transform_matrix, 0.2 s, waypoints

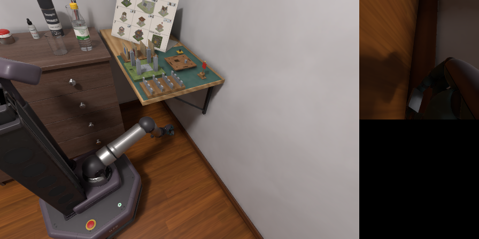R 732 166 63, 58 -34 -74, 59 80 10, 16, tips 15 26 124, 15 68 125, 6 45 63, -10 42 56, -22 42 51. Base. Camera 68 -573 1293, 48 49 -73, 77 -63 9
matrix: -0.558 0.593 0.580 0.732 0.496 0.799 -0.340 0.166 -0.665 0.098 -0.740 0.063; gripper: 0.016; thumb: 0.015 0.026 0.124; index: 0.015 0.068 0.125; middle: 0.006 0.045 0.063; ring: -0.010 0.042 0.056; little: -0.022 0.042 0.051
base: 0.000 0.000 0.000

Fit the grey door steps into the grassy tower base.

matrix: -0.575 0.661 0.483 0.718 0.645 0.729 -0.230 0.128 -0.504 0.180 -0.845 0.081; gripper: 0.001; thumb: 0.015 0.035 0.122; index: 0.016 0.060 0.123; middle: 0.007 0.045 0.063; little: -0.021 0.041 0.051
base: 0.000 0.000 0.001
